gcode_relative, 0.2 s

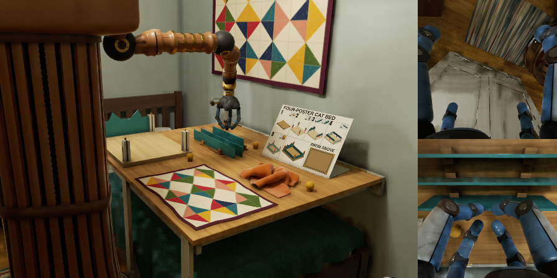R 538 -810 123, 0 0 -100, 90 -43 0, 28, tips 0 -24 179, 24 0 178, 0 24 179, -24 0 179. L 664 328 39, 0 0 -100, 0 -100 0, 195, tips 0 110 179, 110 0 179, 0 -110 179, -110 0 179. Base. Camera -1393 -290 645, 94 -20 -29, -20 -98 2

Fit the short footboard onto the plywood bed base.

T1 G91 G1 X0.6 Y0.9 Z-9.5
